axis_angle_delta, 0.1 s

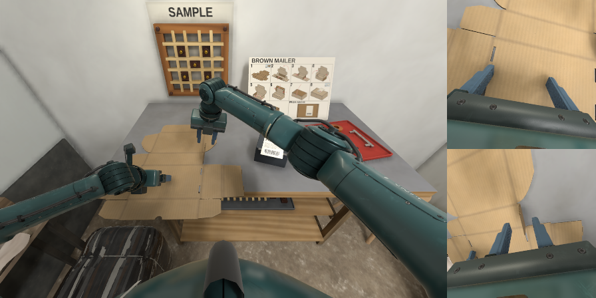R 606 63 949, 18 17 -97, 0 -99 -17, 40. L 495 245 868, 62 0 -78, 0 -100 0, 99. Base. Head 0 42. Camera 111 0 1350, 74 0 -67, 0 -100 0

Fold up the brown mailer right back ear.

right position: 0.2 0.0 -0.1; rotation: -0.02 0.97 -0.22 0.1
left position: 0.0 0.0 -0.9; rotation: 0.25 0.97 -0.05 0.9; gripper: 10.0
base: 0.0 0.0 0.0
